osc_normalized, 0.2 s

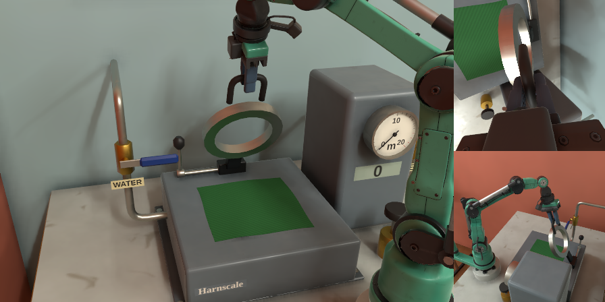R 151 -312 322, -8 -37 -93, 0 -93 37, 12. Camera 372 384 550, -23 -87 -44, -97 25 0

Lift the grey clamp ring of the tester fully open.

[0.004, -0.078, 0.031, 0.035, 0.003, 0.001, 1.00]
